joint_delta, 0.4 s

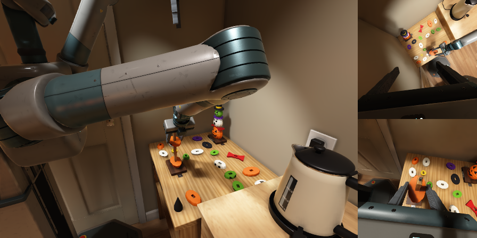R joints 106 30 -125 121 -95 24 5, 504 10 175, 4 58 -81, 100 -8 -1, 59. L joints 152 -16 146 48 33 109 139, 612 180 713, 6 -3 -100, -48 -88 0, 128. Torso joints 713. Base. Camera 253 -659 577, 36 85 -38, 92 -40 -3

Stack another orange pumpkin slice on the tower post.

R371492499448336490560494 L502498500507500496497500 T502 B500500500
